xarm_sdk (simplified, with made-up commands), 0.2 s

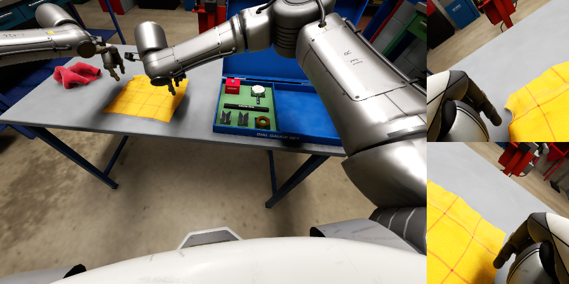R 702 67 878, -1 0 -100, 95 -33 -1, 24, tips 14 20 134, 17 74 135, 6 47 80, -11 43 71. L 797 292 895, -2 -4 -100, -98 18 2, 21, tips 14 -25 134, 16 -76 135, 7 -47 80, -11 -43 71. Base. Head -8 54. Camera 129 -8 1271, 58 -8 -81, -14 -99 0
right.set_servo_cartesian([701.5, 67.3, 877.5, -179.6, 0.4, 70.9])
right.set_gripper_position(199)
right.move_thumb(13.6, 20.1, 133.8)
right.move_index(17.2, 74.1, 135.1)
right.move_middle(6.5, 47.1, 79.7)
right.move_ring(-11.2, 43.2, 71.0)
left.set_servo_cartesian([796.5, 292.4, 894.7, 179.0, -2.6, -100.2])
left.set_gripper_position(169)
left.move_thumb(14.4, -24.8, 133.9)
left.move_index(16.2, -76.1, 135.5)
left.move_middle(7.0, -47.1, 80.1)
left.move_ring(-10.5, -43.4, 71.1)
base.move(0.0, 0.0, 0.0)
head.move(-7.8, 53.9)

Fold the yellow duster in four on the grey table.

right.set_servo_cartesian([703.6, 68.2, 865.6, -179.9, 0.0, 70.9])
right.set_gripper_position(176)
right.move_thumb(14.6, 24.1, 133.8)
right.move_index(15.8, 76.3, 135.6)
right.move_middle(6.5, 47.1, 81.0)
right.move_ring(-10.2, 43.2, 71.6)
left.set_servo_cartesian([782.2, 297.1, 883.5, 179.8, -0.6, -107.3])
left.move_thumb(14.2, -24.6, 133.8)
left.move_index(16.2, -76.1, 135.4)
left.move_ring(-10.5, -43.5, 71.2)
base.move(0.1, 0.2, 0.0)
head.move(-7.9, 53.8)
